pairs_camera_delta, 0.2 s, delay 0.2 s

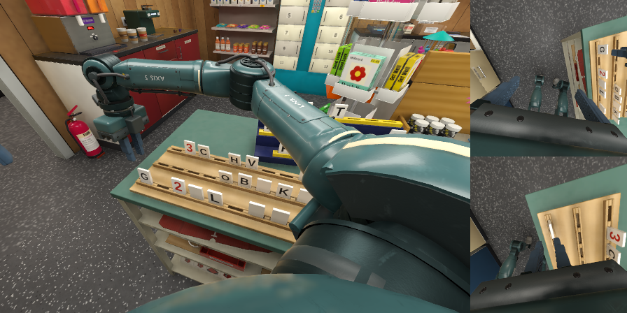R -273 -8 506, -3 80 60, 34 -55 76, 22. L -363 25 221, 0 75 66, 73 -45 51, 110. Base. Head -43 41. Camera 471, 0 -75 -66

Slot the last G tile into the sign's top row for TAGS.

R: position x=-4 y=+31 z=+26 rotation rx=+0.0 ry=-0.8 rz=-0.8 | L: position x=+0 y=+0 z=+0 | base forward=+0 left=+0 turn_left=+0.0
